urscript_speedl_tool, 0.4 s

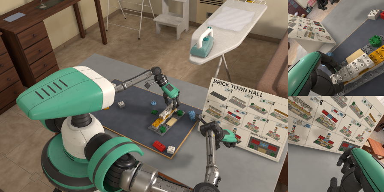R 287 1046 851, 0 100 0, 88 0 48, 19, tips 17 23 106, 17 70 108, 6 43 74, -10 40 66, -21 39 60. L 71 1077 1188, 3 100 1, -76 1 65, 26, tips 15 -26 124, 24 -67 125, 6 -67 125, -10 -43 56, -22 -42 51. Base. Camera 1148, -5 64 77, 100 8 0

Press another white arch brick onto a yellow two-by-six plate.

speedl(in_tool([0.000, 0.000, 0.000, 0.00, 0.00, 0.00]), a=5) # right
rq_move(205) # right
set_thumb([0.000, 0.000, 0.000]) # right
set_index([0.000, 0.000, 0.000]) # right
set_middle([0.000, 0.000, 0.000]) # right
set_ring([0.000, 0.000, 0.000]) # right
set_little([0.000, 0.000, 0.000]) # right
speedl(in_tool([0.001, 0.000, 0.009, 0.00, 0.00, 0.00]), a=5) # left
rq_move(226) # left
set_thumb([0.005, -0.017, -0.008]) # left
set_index([-0.001, 0.008, -0.003]) # left
set_middle([-0.002, 0.010, -0.007]) # left
set_ring([0.000, 0.000, 0.000]) # left
set_little([0.000, 0.000, 0.000]) # left
set_base([0.000, 0.000, 0.000])
